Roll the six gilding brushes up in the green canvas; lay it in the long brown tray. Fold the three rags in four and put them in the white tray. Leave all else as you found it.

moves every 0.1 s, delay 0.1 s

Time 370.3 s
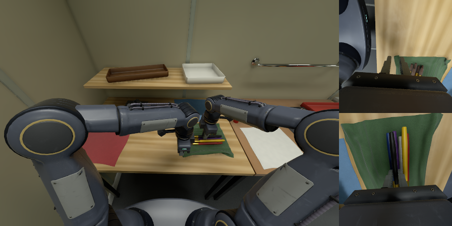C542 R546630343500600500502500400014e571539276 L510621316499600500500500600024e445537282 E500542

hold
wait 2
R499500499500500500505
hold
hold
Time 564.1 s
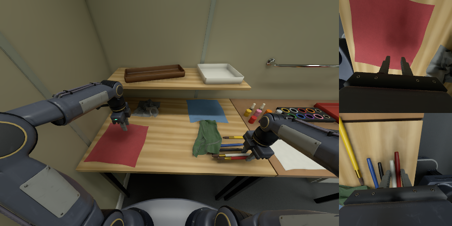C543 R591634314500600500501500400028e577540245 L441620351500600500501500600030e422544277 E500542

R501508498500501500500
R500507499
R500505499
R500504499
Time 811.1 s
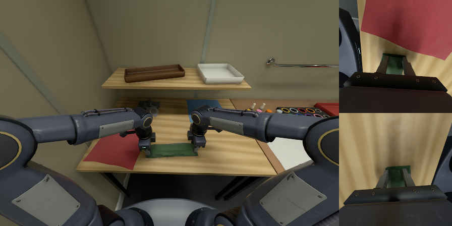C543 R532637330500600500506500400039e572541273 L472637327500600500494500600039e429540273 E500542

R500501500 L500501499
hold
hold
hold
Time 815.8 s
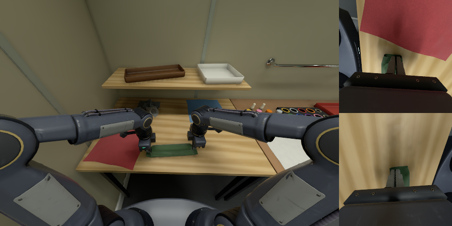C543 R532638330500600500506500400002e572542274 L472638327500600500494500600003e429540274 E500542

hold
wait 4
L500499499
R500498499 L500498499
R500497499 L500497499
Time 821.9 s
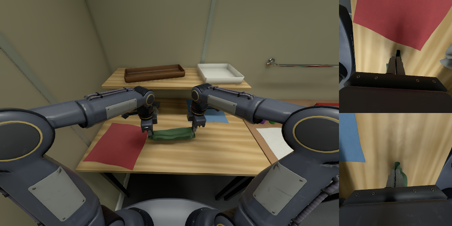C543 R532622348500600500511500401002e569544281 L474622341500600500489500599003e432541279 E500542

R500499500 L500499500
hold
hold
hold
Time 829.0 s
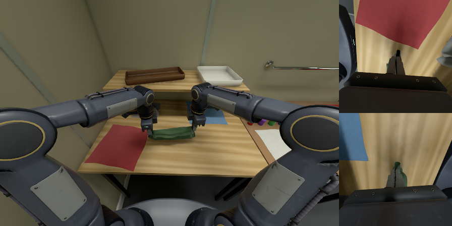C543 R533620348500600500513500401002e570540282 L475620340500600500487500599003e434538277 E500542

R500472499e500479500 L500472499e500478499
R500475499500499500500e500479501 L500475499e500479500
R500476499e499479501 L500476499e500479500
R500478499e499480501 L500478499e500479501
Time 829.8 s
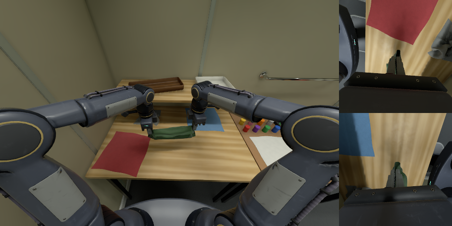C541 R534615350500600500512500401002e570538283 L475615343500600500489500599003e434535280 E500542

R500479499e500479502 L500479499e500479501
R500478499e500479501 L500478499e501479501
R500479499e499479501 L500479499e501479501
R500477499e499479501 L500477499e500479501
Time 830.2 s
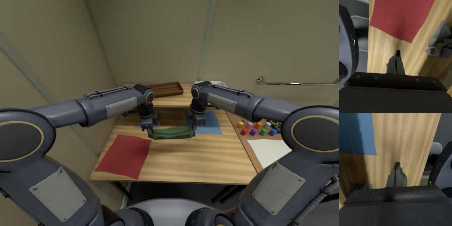C542 R537619349500600500513500401002e574540282 L479619341500600500488500599003e438538278 E500542

R500479499e500480502 L500479499e500480501
R500479499e500480502 L500479499e500479501
R500479499e499480502 L500479499e501479501
R500477499e499479501 L500477499e500479501
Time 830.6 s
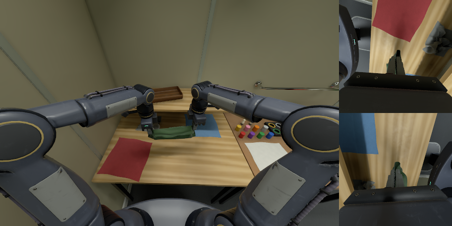C542 R533617345500600500514500401002e571539278 L475617337500600500487500599003e434537272 E500542

R500478499e499479501 L500478499e500479501
R500478499e500479501 L500478499e500479501
R499479499e500480502 L500479499e501479501
R500478499e500480501 L500479499e501479500
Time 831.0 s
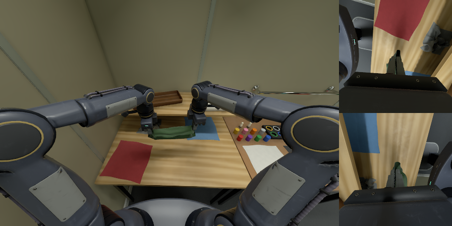C542 R530614347500600500511500401002e566536280 L472614341500600500489500599003e430534277 E500542

R500478499e499479501 L500478499e500479500
R500479499e499479501 L500479499e500480501
R500479499e500479501 L499479499e500479501
R500478499e500479501 L500479499e500479501
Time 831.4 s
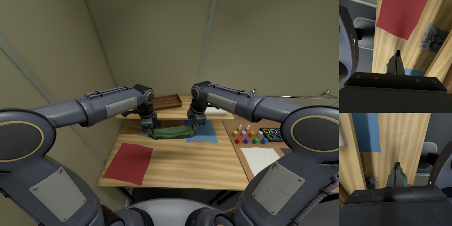C542 R532611353500600500513500401002e570533286 L474611345500600500487500599003e434531281 E500542

R500479498e500479501 L500479499e500479501
R500483498e499480502 L500483499e501480502
R500487499e499483503 L500487499e501483502
R500491499e499490503 L500491499e501489501
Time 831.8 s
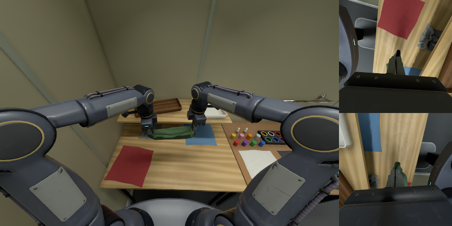C542 R534617348500600500512500401002e570537281 L475617341500600500488500599003e434535278 E500542

Le500496500
L500498498
hold
hold
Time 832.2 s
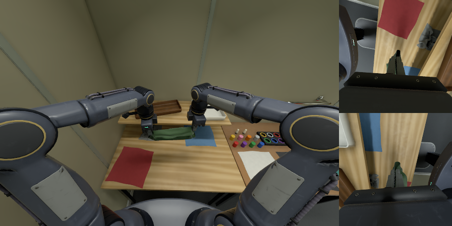C541 R534619349500600500513500401002e571540283 L476619342500600500488500599003e435538278 E500542

hold
hold
B508503506
B522508516
R498500502 B537513526
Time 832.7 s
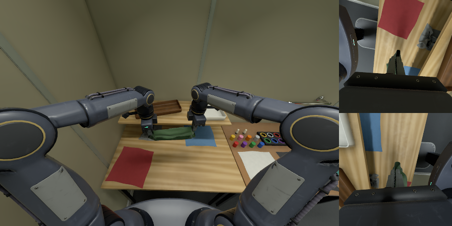C541 R533618351499600501514501401002e569540288 L474618343500600500487500599003e433538281 E500542

B544515531
B545516532
B535513526
B523508517
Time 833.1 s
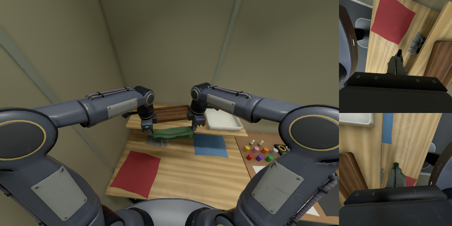C542 R530623356500600500515500401002e567543291 L472623347500600499486501599003e432541283 E500542

hold
hold
hold
hold
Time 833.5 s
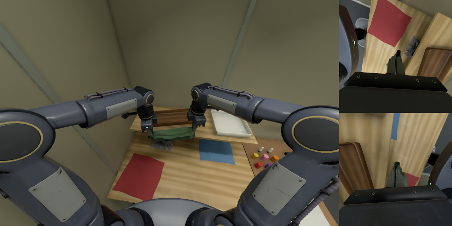C542 R533619348500600501513501401002e569541282 L474619341500600500488500599003e433538278 E500542

hold
hold
hold
hold
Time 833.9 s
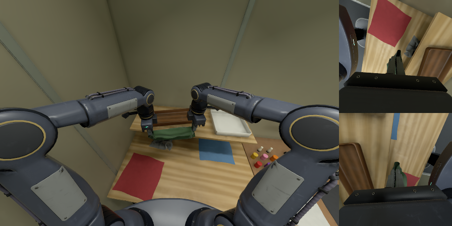C542 R536623353500600500513500401002e573544287 L477623346500600500488500599003e437542283 E500542

R500499499 L500499499
R500500503 L500500503
R500500506501500500500 L500500507501500500500
R500500511502500500500 L500500511502500500500
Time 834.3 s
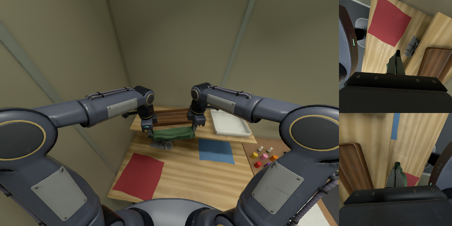C542 R536623354500600500513500401002e572544288 L477623347500600500488500599003e437542283 E500542

R501499515503500500500 L500499514503500500500
R501499517503500501500 L500499517503500500500
R500500518503500501500 L501500519504500501500
R500500519504500501500 L501500519504500501500
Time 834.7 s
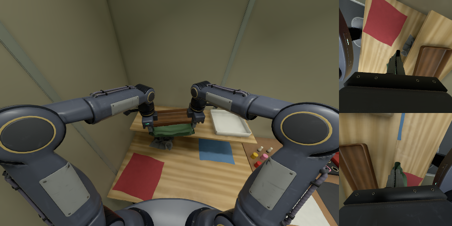C542 R536623361499600504513504401002e571546292 L477623354500600504488496599003e439543288 E500542

R501500518504500500500 L501500518504500500500
R501499518504500500500 L500499518503500500500
R500499518504500500500 L500500518503500500500
R500500519503500500500 L500500519504500500500
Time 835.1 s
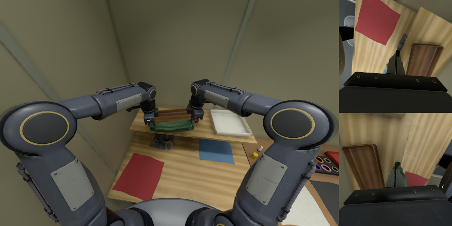C542 R536623370499600509513509401002e570548296 L478623362499600508488492599003e441545292 E500542

R500500518503500501500 L500500519504500501500
R501499518504500501500 L500499518503500501500
R501499518504500501500 L501499519503500500500
R501500518503500500500 L500499519504500500500
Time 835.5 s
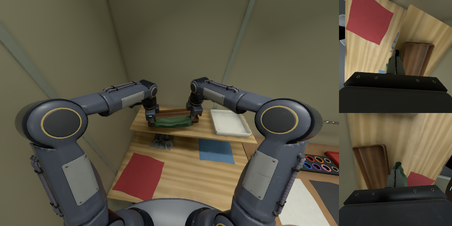C542 R536623377498599513512513402002e569549299 L478624370498599513488487599003e443546295 E500542

R500500519503500500500 L500500518504500500500
R500500519504500500500 L501500518504500500500
R501499518504500500500 L501500518503500500500
R501499518504500501500 L501499519503500501500
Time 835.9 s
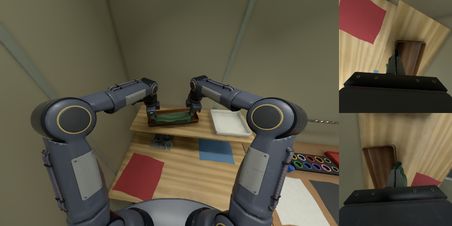C542 R536624387498598518512518403002e567553305 L478624379498598518488482598003e445549301 E500542

R501500519503501501500 L500499519504500501500
R500500518503500500500 L501499518504500500500
R500499518504500500500 L500500518503500500500
R500499517504500501500 L500500517503500500500
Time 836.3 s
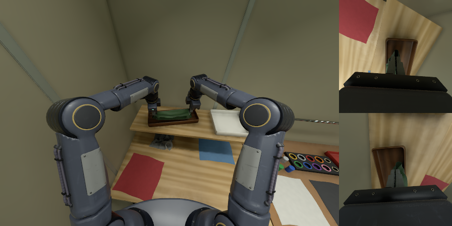C542 R537624394497598522512522403002e566555308 L478624387497598522489478597003e447551304 E500542

R501500516503500501500 L500500516503500500500
R500499513503500500500 L500499513503500500500
R500499510 L500499510503500501500
R500499506 L500499506
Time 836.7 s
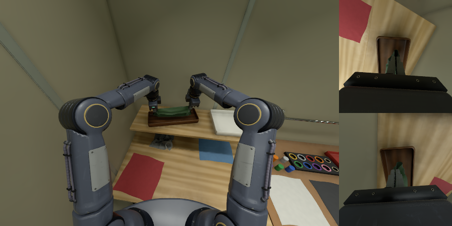C542 R537624401496596526512526404002e565558312 L478624394497597525489474596003e448554308 E500542

R500499504501500500500 L501499504501500500500
hold
hold
hold
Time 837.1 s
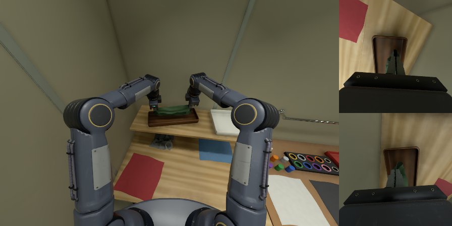C542 R537624404497596528512528405002e564560313 L479624396497596527489473596003e449555309 E500542

hold
hold
R501500497 L500500497
R501501495499500500500 L501501495499500500500
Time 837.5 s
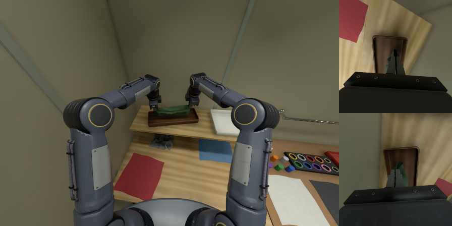C542 R537624404497596528512528405002e564559313 L479624396497596527489473596003e449555309 E500542

R502503493498500500500 L502503493498500500500
R502504491497500500500 L502504492497500499500
R502505491496500500500 L502505492497500499500
R502505492496500500500 L501505492497500500500
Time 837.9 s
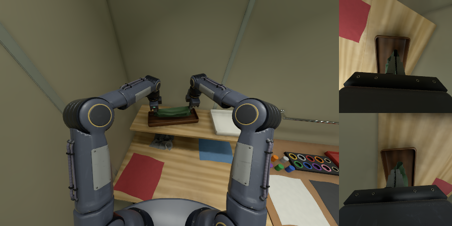C542 R538626401497597524512524404002e565559313 L479626394497597524489476596003e449555309 E500542

R501506493 L501506492497500500500
R501506494498500499500 L501506493497500500500
R500505495498500499500 L501506495498500499500
R500505495 L501506496499500499500
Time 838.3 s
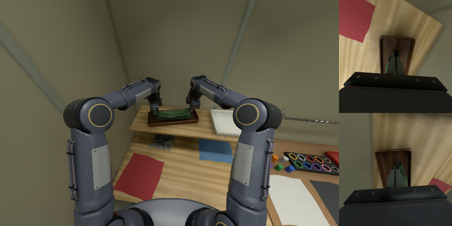C542 R538629399498598520512520403002e565560313 L480629391497598520489480597003e449556310 E500542

R500506495499500500500 L500506496499500500500
R500505496499500500500 L500505496499500500500
R500505498499500500500 L500504497499500500500
R500504498499500500500 L500503498
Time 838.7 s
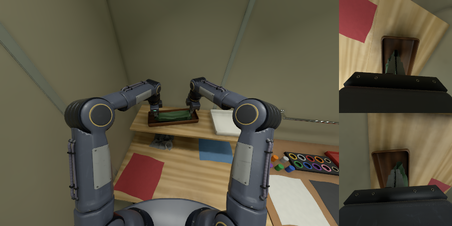C542 R539632397498598518512518402002e565560313 L480632390498598518489482598003e449556310 E500542

L500502498
R500500498 L499501498
L499500499
hold
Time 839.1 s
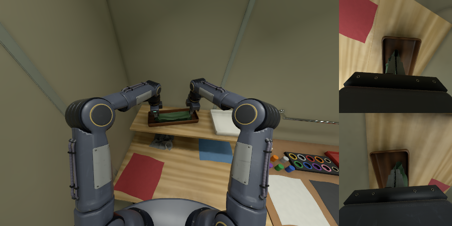C542 R539633397498598517512518402002e565560314 L480633390498598517489482598003e449556310 E500542

hold
R499499499
hold
hold
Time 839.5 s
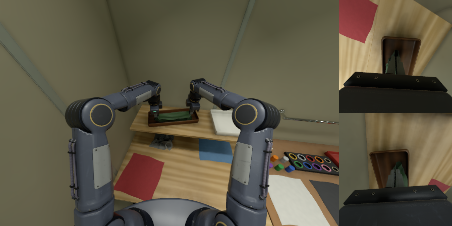C542 R538633397498598517512518402002e565560314 L480633390498598518489482598003e449556310 E500542

hold
R499499499
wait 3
R500500498 L500500499
R500501498 L500501499
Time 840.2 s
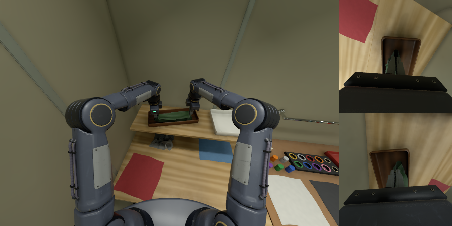C542 R538633397498598517512518402002e565560314 L480633390498598518489482598003e449556310 E500542

R500502499 L500502499
R500502499 L500502499
R500502499 L499502499
R500501500 L499502500
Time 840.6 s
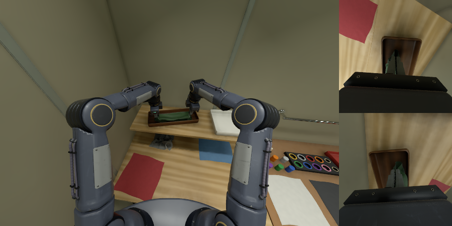C542 R538634397498598517512518402002e565561314 L480634390498598518489482598003e449557311 E500542

R499501503 L499501502
R499501505 L499500505
R499501506 L499500506
R499501506 L499500506
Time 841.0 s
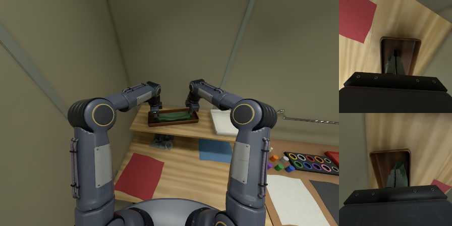C542 R538635399498598517512518402002e564562316 L480635392498598517489482598003e450558312 E500542

R499500505 L500500505
R499500505501500500500 L500501505
R499501505 L499501505501500500500
R499501505502500500500 L499501505
